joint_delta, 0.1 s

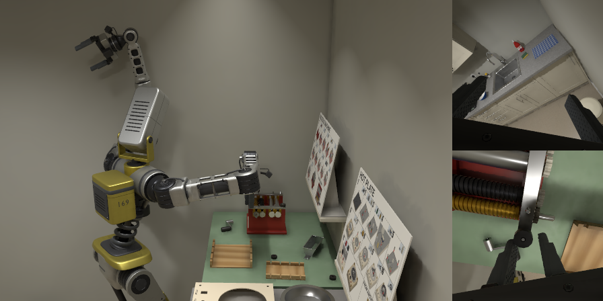R joints 105 45 -101 98 -79 88 69, 459 -204 1002, 0 1 -100, -29 -96 -1, 30. L joints 150 -9 12 43 14 104 120, -22 277 1624, -78 46 -42, 59 31 -75, 110. Torso joints 407. Base. Camera -745 -1627 1806, 58 76 -29, 79 -61 -1

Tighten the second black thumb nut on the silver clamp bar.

R492481502443499505466499 L501499500499500501499500 B500500500
